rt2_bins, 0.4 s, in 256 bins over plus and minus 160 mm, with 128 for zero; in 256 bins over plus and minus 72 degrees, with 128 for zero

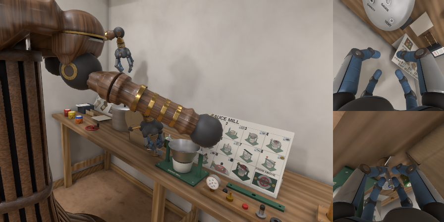R 505 -89 846, 36 10 -93, 89 29 37, 29, tips 0 -24 179, 25 0 179, 0 25 179, -25 0 179. L 607 546 1229, 29 17 -94, -93 -17 -32, 69, tips 0 45 179, 45 0 179, 0 -44 179, -44 0 178. Base. Camera -72 -902 1304, 60 76 -25, 80 -60 8

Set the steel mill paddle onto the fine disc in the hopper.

0 128 128 128 128 128 128 239 128 136 128 122 128 128 128 121 129 135 128 129 128 128 128 128 128 128 165 128 128 128 128 128 128 128 128 128 128 128 128 128 128 128
